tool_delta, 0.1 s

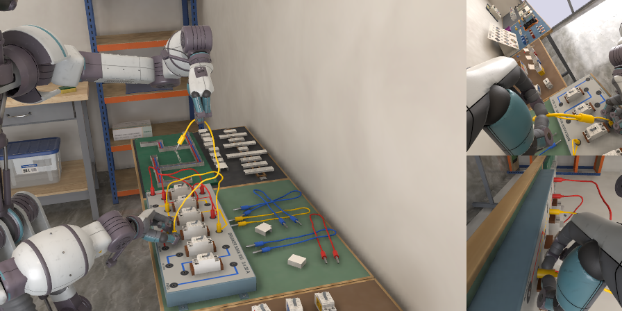R -193 786 1298, 81 52 28, -24 -13 96, 0, tips 20 43 132, 28 69 134, 8 55 79. L -111 465 1378, 0 100 -3, -24 3 97, 0, tips 25 -49 133, 28 -63 134, 9 -56 78. Base. Camera 843, -1 38 92, 100 4 0

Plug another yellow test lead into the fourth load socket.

R502500502500500500500t507521489i503480488m500500500 L499500500500500500501t503478487i505519486m500500501 B500500500
